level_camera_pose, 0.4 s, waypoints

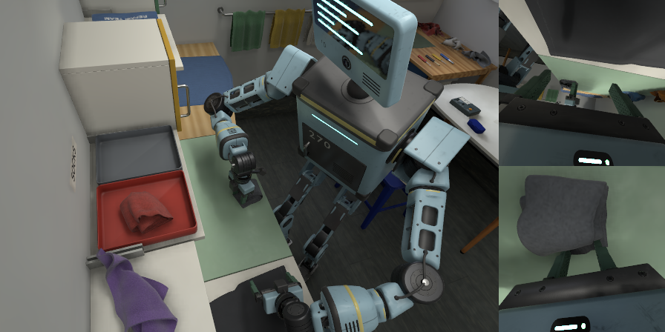R 56 994 703, 0 100 0, 56 0 -83, 45. L 159 933 344, -20 67 72, -96 0 -27, 110. Base. Camera 1012, 7 75 66, 100 -10 0
R514749426500600500556500417045 L540733336480567572404500473110 B500500500

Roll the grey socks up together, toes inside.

R514749426500600500556500417035
